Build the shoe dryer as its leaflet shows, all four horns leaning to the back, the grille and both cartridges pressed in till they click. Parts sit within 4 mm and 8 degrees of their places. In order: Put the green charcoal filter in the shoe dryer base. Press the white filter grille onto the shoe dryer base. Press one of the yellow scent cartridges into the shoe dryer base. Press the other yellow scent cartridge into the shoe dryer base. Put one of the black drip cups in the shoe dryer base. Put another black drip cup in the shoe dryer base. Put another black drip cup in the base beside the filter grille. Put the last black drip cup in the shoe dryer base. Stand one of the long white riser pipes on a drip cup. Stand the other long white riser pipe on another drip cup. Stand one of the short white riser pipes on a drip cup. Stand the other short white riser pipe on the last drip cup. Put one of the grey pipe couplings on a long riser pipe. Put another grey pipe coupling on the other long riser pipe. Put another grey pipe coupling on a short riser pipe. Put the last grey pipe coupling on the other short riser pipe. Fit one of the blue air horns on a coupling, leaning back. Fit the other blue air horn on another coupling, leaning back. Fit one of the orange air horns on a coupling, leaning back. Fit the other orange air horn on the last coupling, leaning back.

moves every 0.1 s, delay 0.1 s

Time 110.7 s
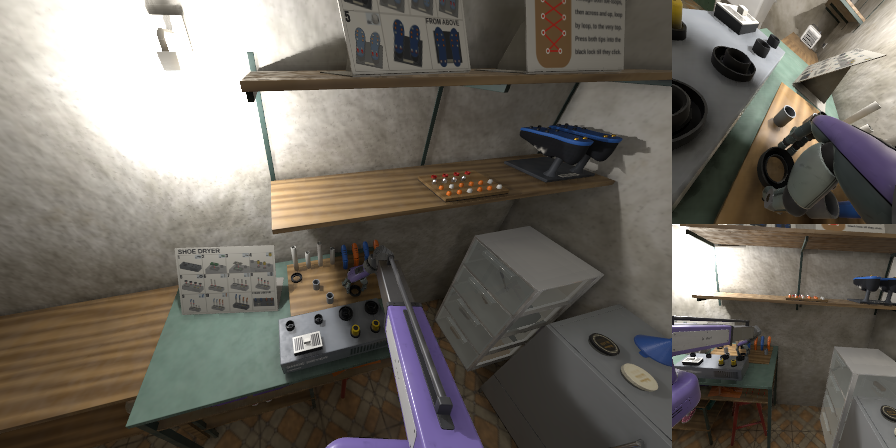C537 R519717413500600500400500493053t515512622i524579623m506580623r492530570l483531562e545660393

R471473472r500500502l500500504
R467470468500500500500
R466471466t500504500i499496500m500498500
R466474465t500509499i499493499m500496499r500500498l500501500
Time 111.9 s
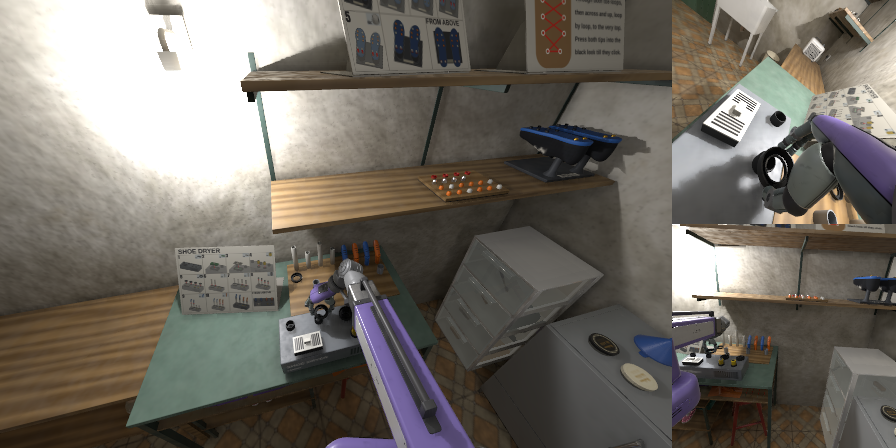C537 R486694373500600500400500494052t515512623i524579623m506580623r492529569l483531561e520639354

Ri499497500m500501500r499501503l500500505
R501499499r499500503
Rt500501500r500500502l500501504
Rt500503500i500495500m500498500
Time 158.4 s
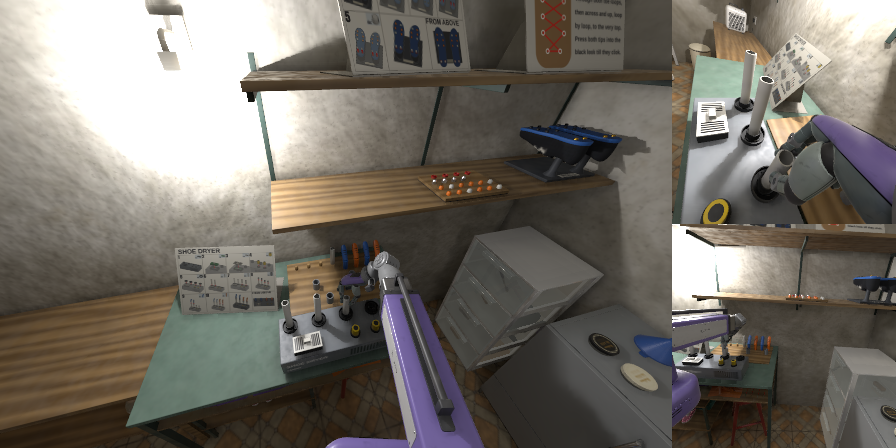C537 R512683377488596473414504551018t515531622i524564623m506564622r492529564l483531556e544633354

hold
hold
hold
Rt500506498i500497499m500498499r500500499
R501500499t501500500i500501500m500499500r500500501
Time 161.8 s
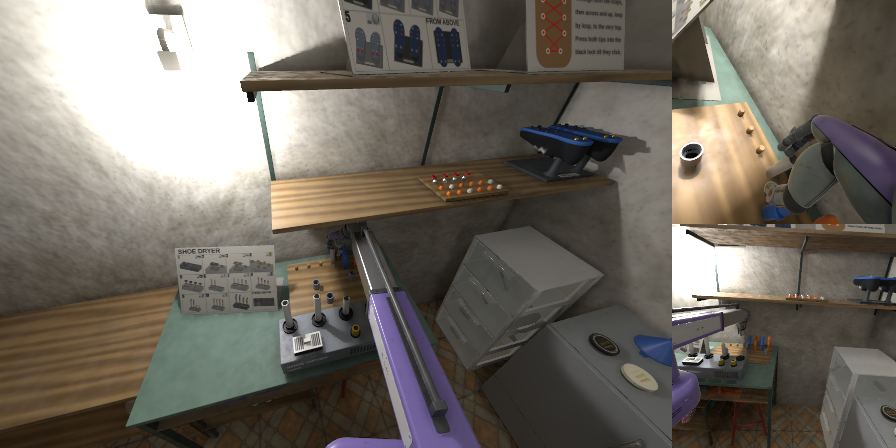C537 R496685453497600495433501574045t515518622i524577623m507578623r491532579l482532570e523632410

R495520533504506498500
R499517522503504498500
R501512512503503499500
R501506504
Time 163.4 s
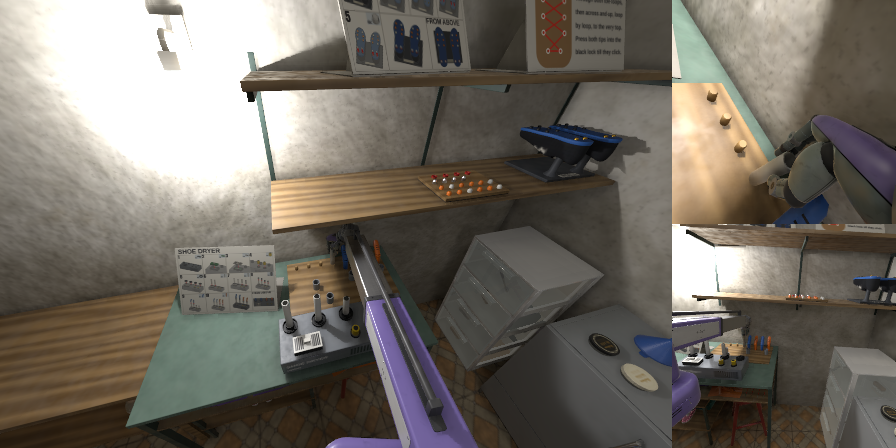C537 R494700466500600500439500579026t515526622i524566623m506569623r491532579l482532570e518646421

Rt500505500
Rt500499500i500501500m500495500
Rm500495500
R501498499t500503499i499499500m499500500
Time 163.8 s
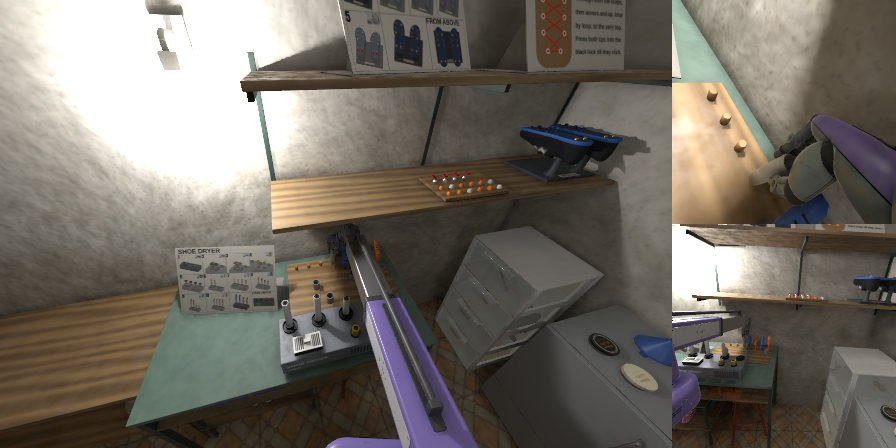C537 R494701466500600500439500579020t515528623i524562623m506564623r491532579l482532570e518646421

R501495499t500510498i499495499m500500499r500499498l500500499
R501491499t500512497m500499499r500499496l501499497
R501487499t501508498l501499496
R501484499i499495499m500496499r500499496l501499496
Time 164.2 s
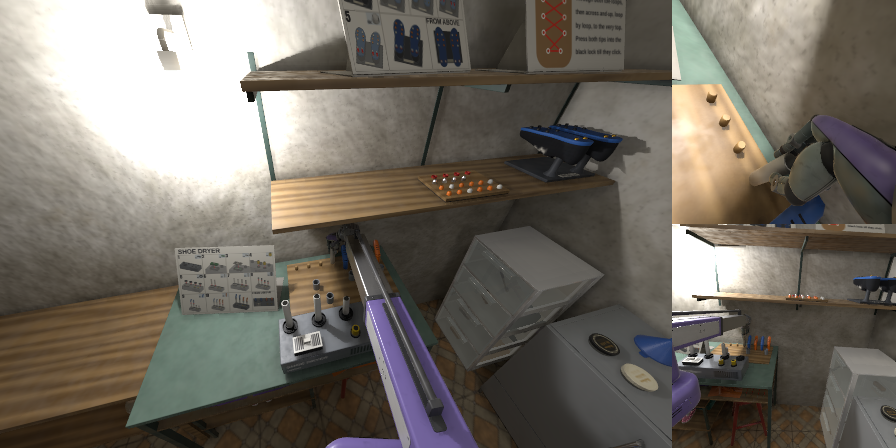C537 R494699466500600500439500579018t514530622i524562623m506565623r491531577l482531568e518645421

R501483499t502508498i499494499m500495498r500499496l501499496
R500486499t501509498r500499496l501500496
R500492499t501510497r500499496l501500496
Rr500499496l501500497
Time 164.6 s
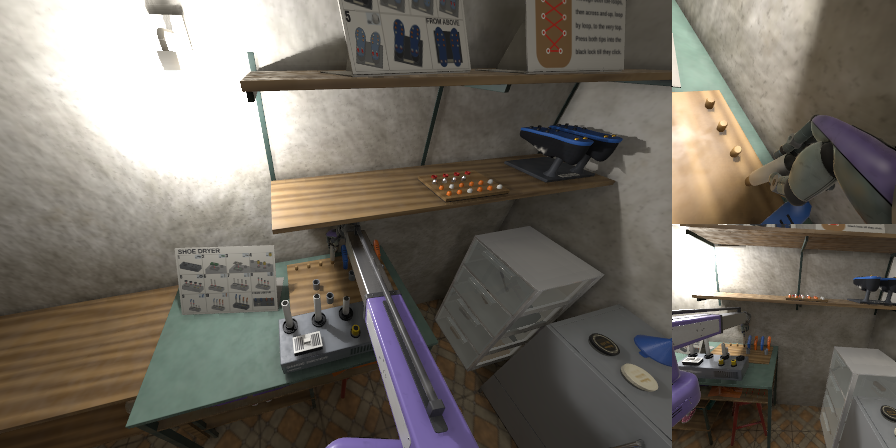C537 R494693466500600500439500579018t515530622i524561623m506564623r492530572l483531563e518640421

Rt502511497r500499496l501500497
Rr500499496l501500497
R504497495500499500500r500499496
R509494485500497500500r500500496l500500498
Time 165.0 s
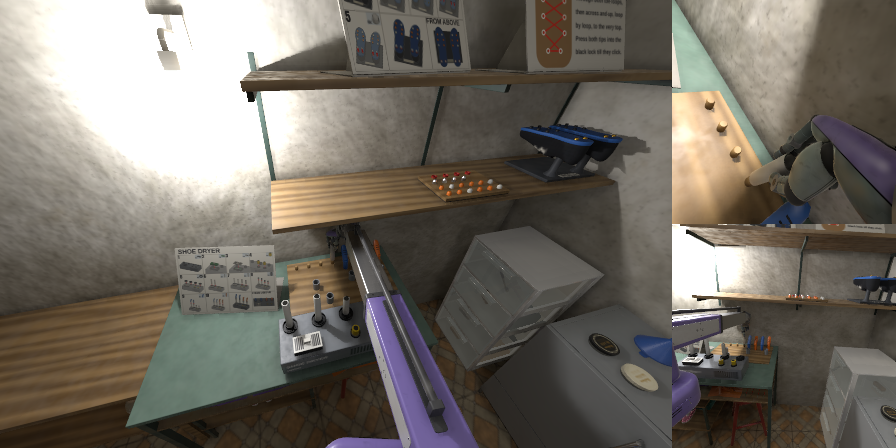C537 R494693466500600500439500579017t515530622i524561623m506564623r492528568l484530559e518639421

R515489472500495500500t502512496m500495498
R520485460500493500500i499494499r500500497
R524483453500492500500t502513496r500500497
R526483450500491500500m499494498
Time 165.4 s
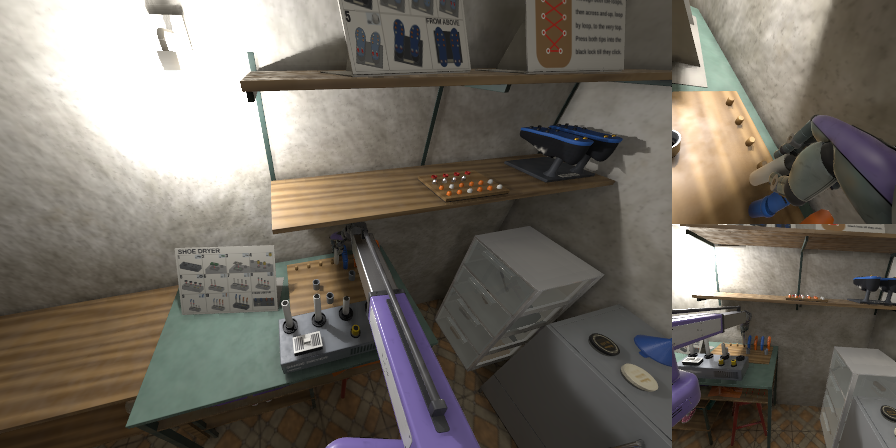C537 R501689453500600501433500574017t515530622i524561623m507563622r492528565l483530557e524636412

R527483449499490500500
R527484448499490500500r500501498
R528484448499490500500m500495498
R527484449499490500500
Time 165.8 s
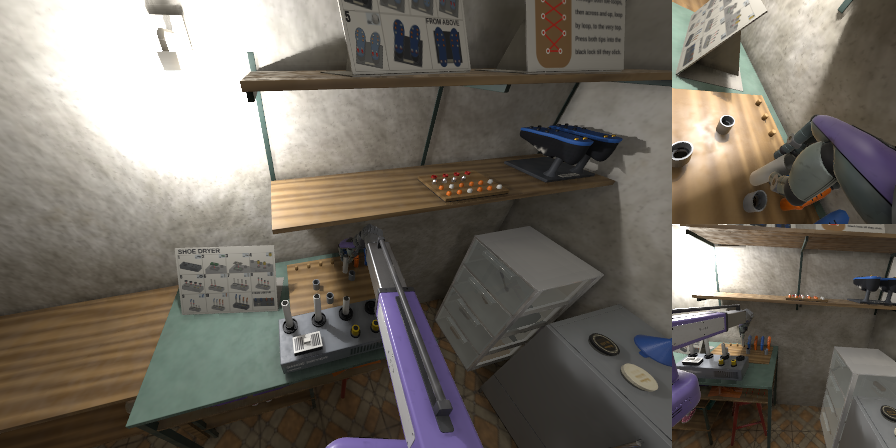C537 R511682432500600501423499564017t515530622i524561623m506563622r492529564l483530556e535631394

R526484449499490500500
R527484448499490500500
R527486449499490500500
R528487448499490500500
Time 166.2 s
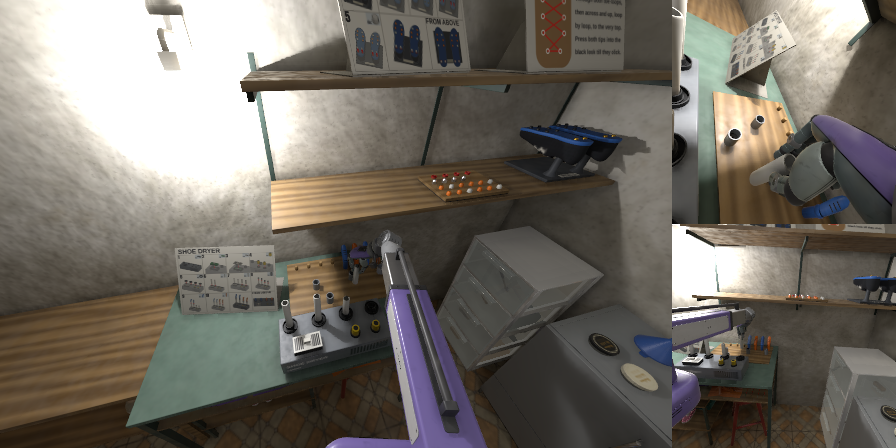C537 R526678410500600501416499554017t515530622i524561623m506563622r492529564l483530556e549627374

R526491450499491500500
R524496453499491500500
R521501460499492499500
R516503470499494499500
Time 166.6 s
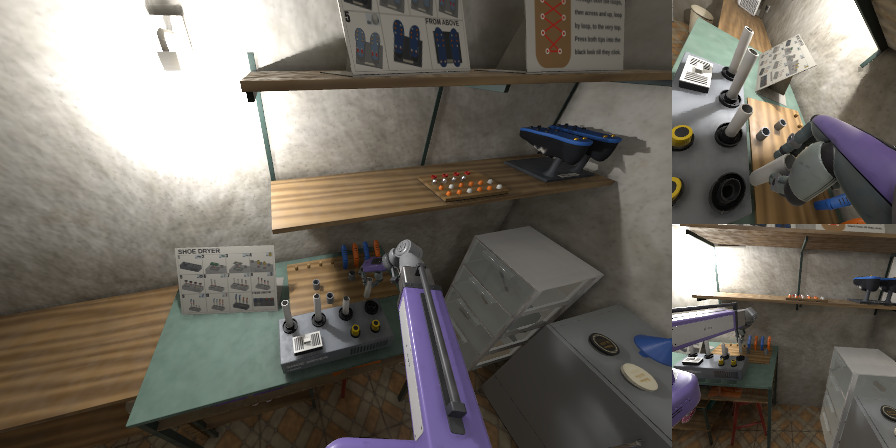C537 R536675390500600501409499542017t515530622i524561623m506563622r492529564l483530556e558624357

R510503482
R505502492
hold
R500500500499500500500
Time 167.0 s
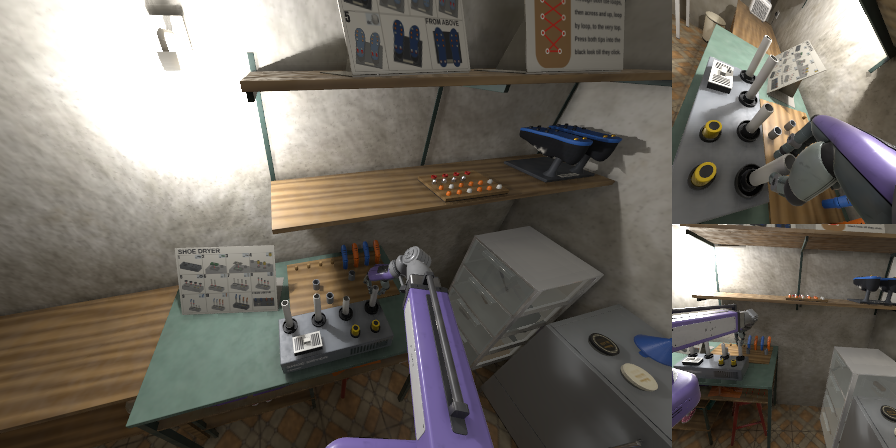C537 R539676383500600501408500539017t515530622i524561623m506563622r492529564l483530556e562625350

R500499500
R500500500
R498501500499500498500
R497504500
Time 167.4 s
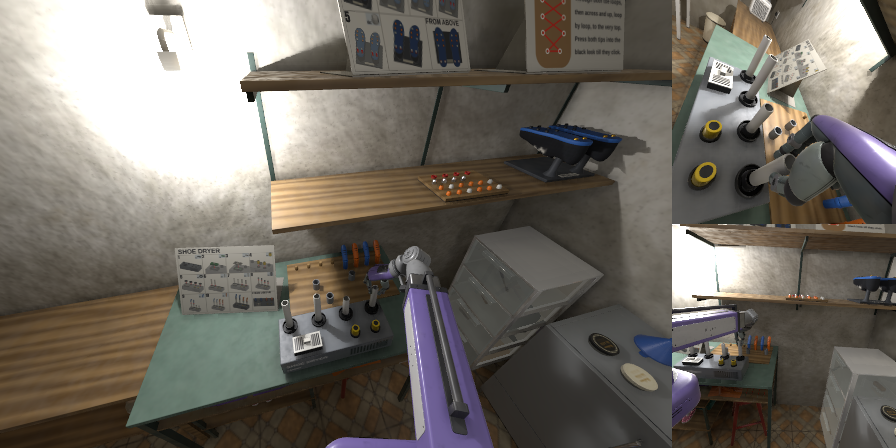C537 R539677383501600500408501539017t515530622i524561623m506563622r492529564l483530556e562625351

R498506499
R501508499500498500500
R501509499500495500500
R501509500500492500500
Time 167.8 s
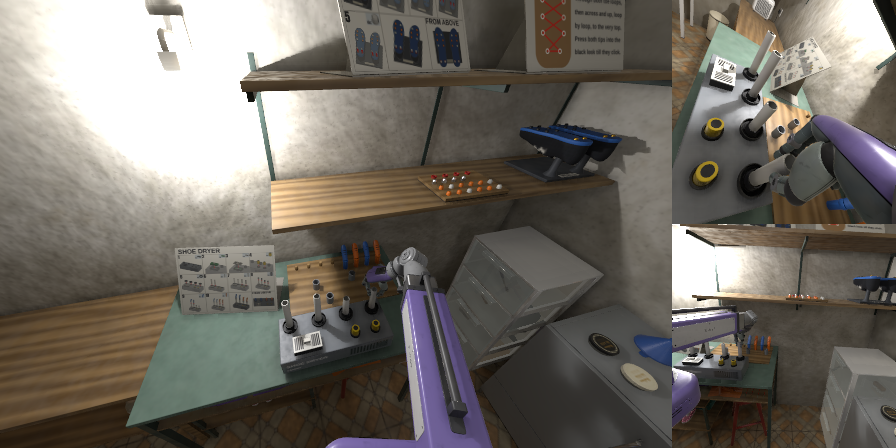C537 R538680383502600499407502537017t515530622i524561623m506563622r492529564l483530556e560627352

R501508499500488500500
R501505499500488500500
R501503499500492500500
R500502500500496500500
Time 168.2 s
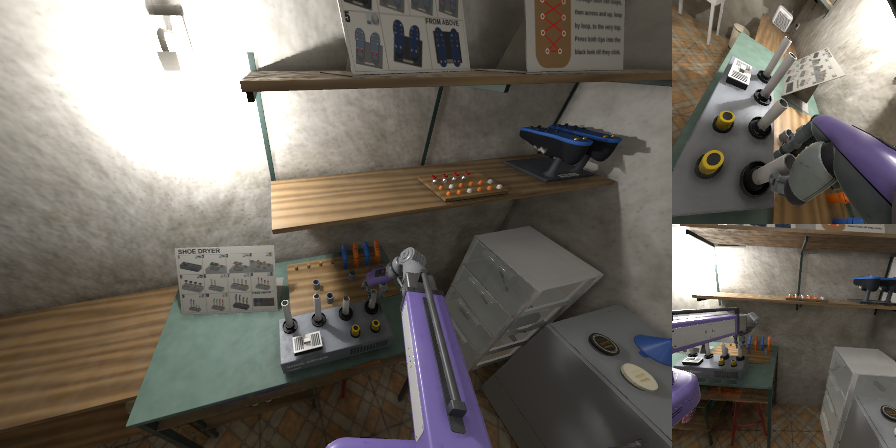C537 R538683383502600500403502523017t515530622i524561623m506563622r492529564l483530556e561630355

R500501499500498500500
hold
R501499499
hold
Rt501507498i499496499m500497499r500500499
R500500500t500501500i500499500m500499500r500500499
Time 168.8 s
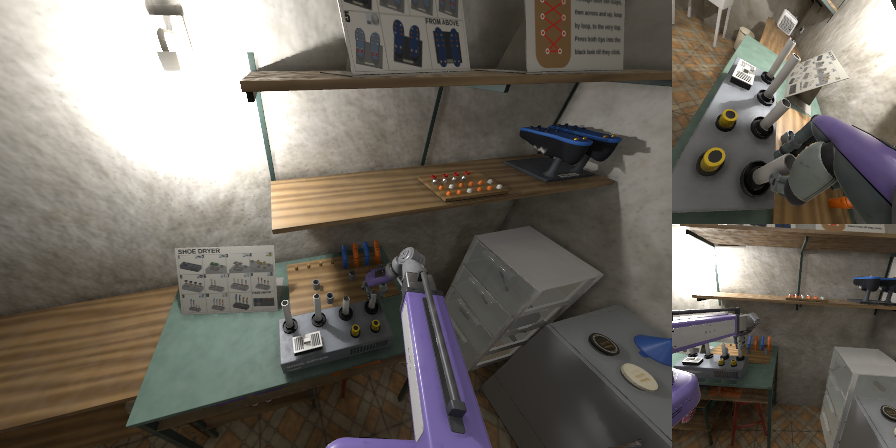C537 R538683383502600500402502520017t515530622i524561623m506563622r492529564l483530556e561630357

Rt500499500i500501500m500501500r499500500
R501500499r499500500
R501500499t500500499i500501501m500501500r500500499
Rt500499500i500502500m500502500r500500499
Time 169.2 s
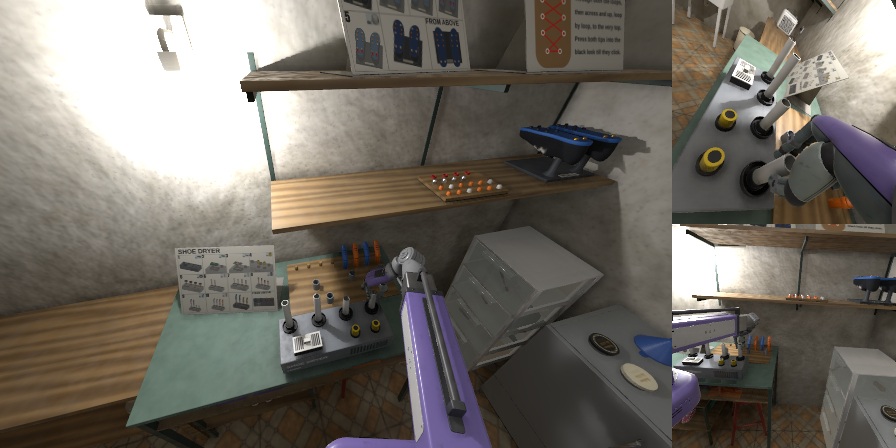C537 R538684383502600500402503520020t515528622i524562623m506564623r492529565l483530556e561630357

Rt500496500i500505500m500505500
Rt500493500i500511500m500508500r500501506l500499504
Rt500494500l500500508
Rt500497500i500506500l500500506
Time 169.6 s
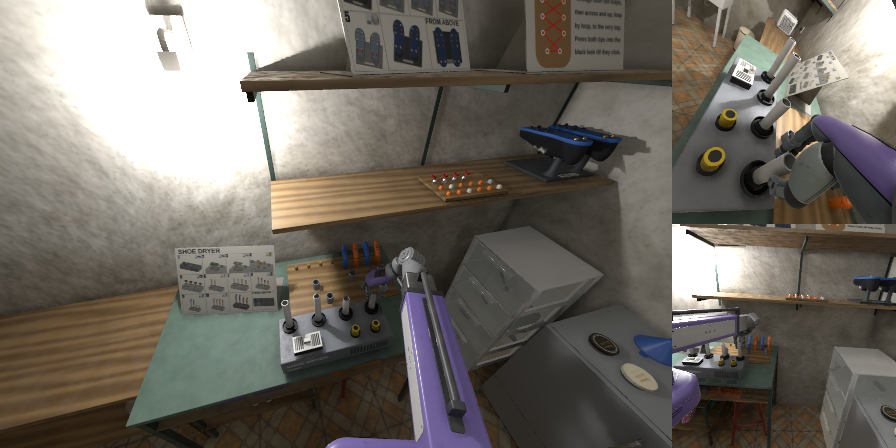C537 R538684383502600500402502520029t515525622i524568623m506569623r492529566l483530557e561631357

Rr499500503l499502509
R500497499m500501500r499501503
R500491499t500496500i500504500m500504500r499501503
R500483500t500493500i500507500m500508500r500501503
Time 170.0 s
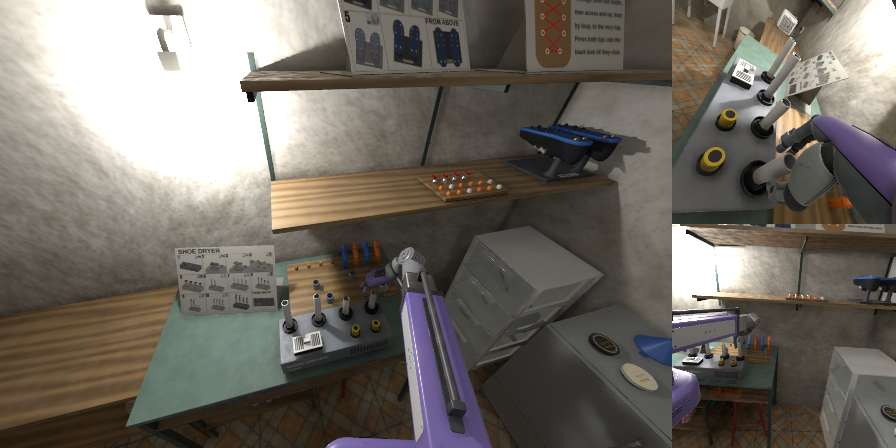C537 R538684383502600500402502520037t515522622i524574623m506573623r492530573l482531567e561630357

R499476501t500492500i500507500m500508500r500501503l501501502
R495474503500501500500l501501502
R489477508500503500500r500500502
R482486514498504501500
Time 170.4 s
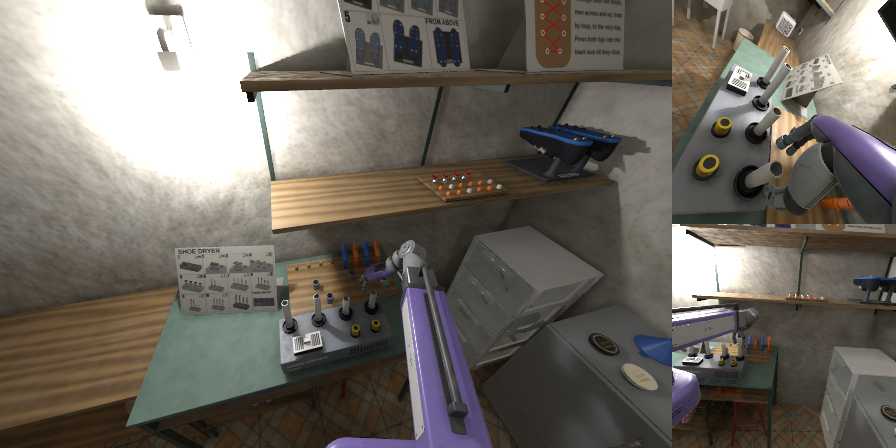C537 R537678381503600500402503522052t515514622i524581623m506581623r492531577l482532570e560626354

R476496519496505502500
R472508522494506503500
R468521523492507503500
R466532522490507504500
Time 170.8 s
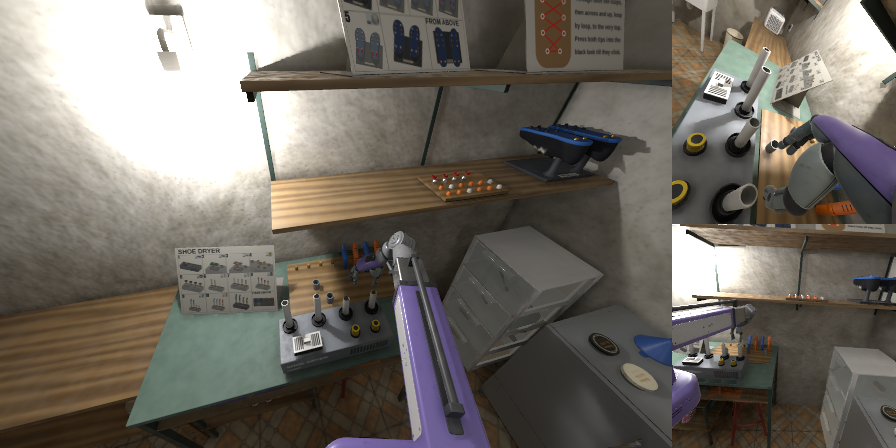C537 R528673391500600494404502528053t515513622i524581623m506582623r492531578l482532570e553622365

R465539521489507505500
R466542520489508506500
R468544520489508506500
R469543519490508506500
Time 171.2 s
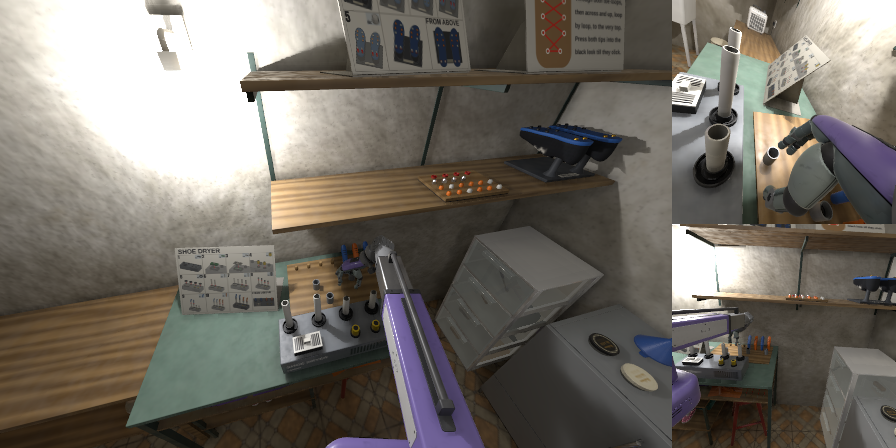C537 R513688400493597478407502537053t515513622i524581623m506582623r492531578l482532570e544637379

R471540517491507506500
R476535513492506505500
R483526509494504504500
R490516505496503503500
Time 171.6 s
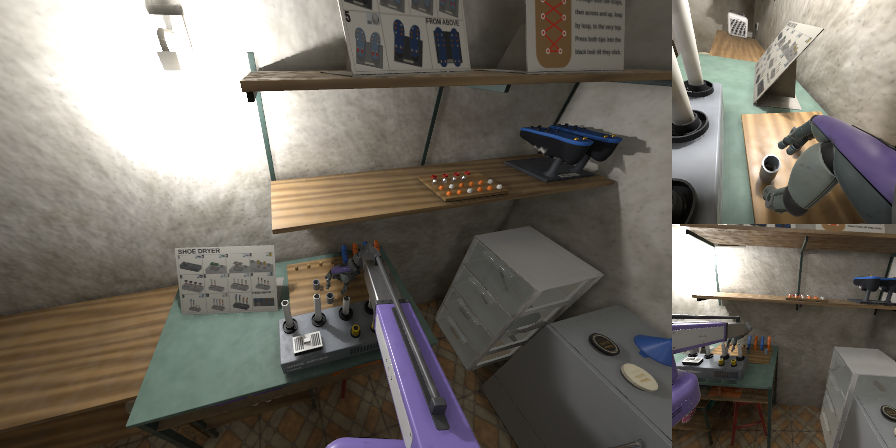C537 R497703409484592465411501545053t515513622i524581623m506582623r492531578l482532570e533652392

R496507502
hold
hold
hold
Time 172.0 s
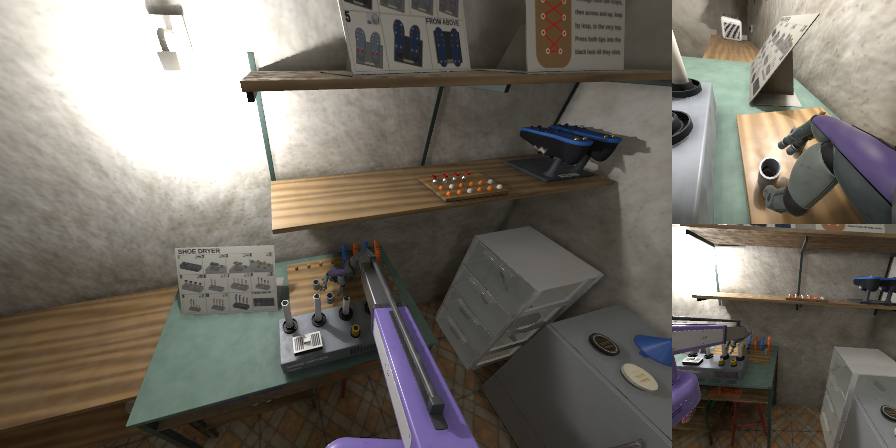C537 R494708410480591462412500547053t515513622i524581623m506582623r492531578l482532570e532657395

R500505497t500504500i500502500m500497500
R499511494501500501500t500506500i500500499m500495500
R498514493
R498512493t500502500m500495500
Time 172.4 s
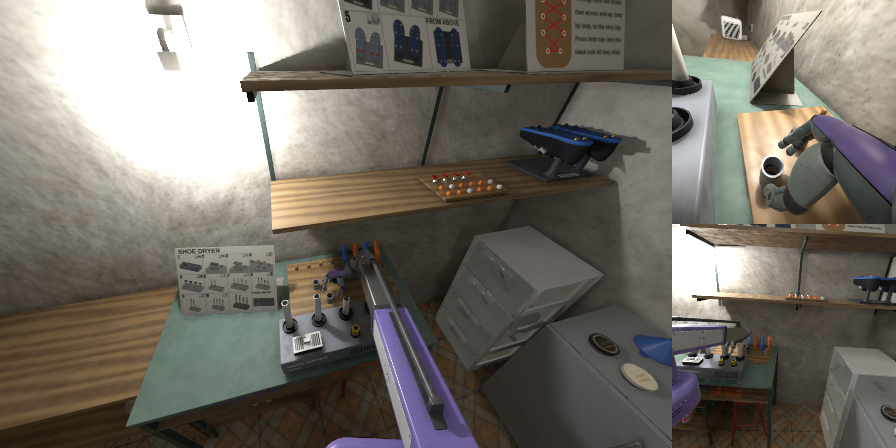C537 R494709410480591463412500547051t515515622i524582623m506581623r492531578l482532570e532659393

R499508495i500496500m500495500
R500503497i500493500m500495500
Rt500501500m500495500
Rt500502500i500495500m500495500
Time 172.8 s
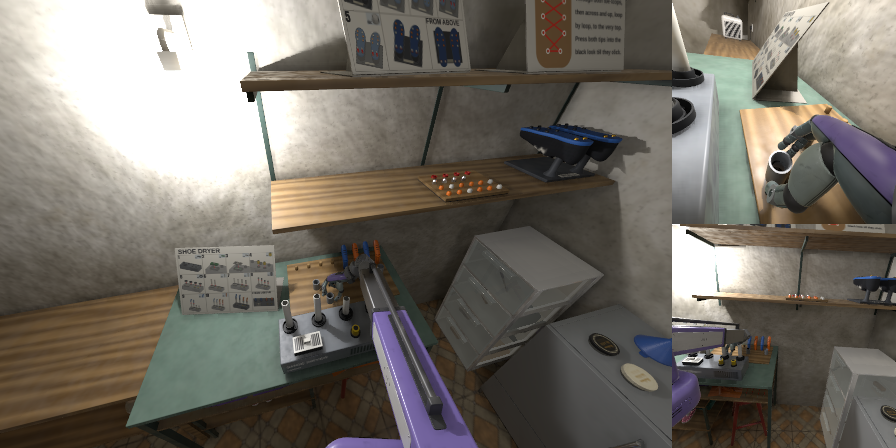C537 R493714407480591463412499547042t515518622i524578623m506573623r492531578l482532570e531663392

Rt500504500i500497500m500495500
Rt500505500i500497500m500495500
Rt500505500i500497500m500495500
Rt500505500i500497500m500495500
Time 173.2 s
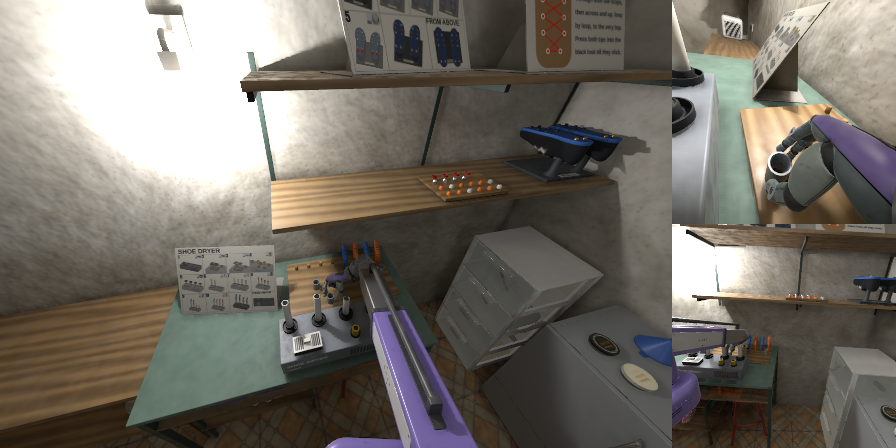C537 R493714407480591463412499547033t515522622i524572623m506567623r492531578l482532570e531663392

Rt500500499i500497501m501500500
Ri500497500m500501499
R501497499i500495500
R501495499t500501500i500493499
